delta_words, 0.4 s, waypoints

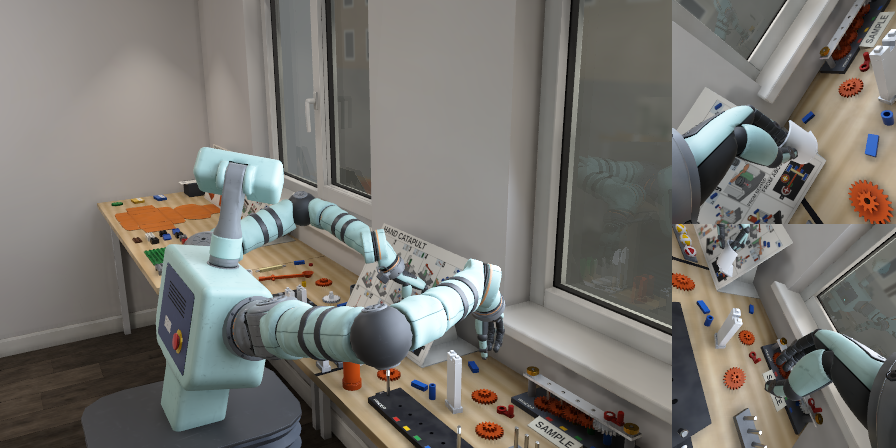R 284 600 1174, 0 100 0, 55 0 84, 25, tips 13 20 105, 17 58 106, 3 58 105. L 174 653 1490, 0 100 1, -98 0 -18, 0, tips 13 -33 104, 17 -44 105, 3 -46 105. Base. Camera 816, -1 27 96, 100 3 0

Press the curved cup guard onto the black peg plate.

R left 2 up 2 away 4 tipaway 0t500500499i500500500m500500500 L left 2 away 4 tipaway 0t501485494i499510496m500505498 B492566500
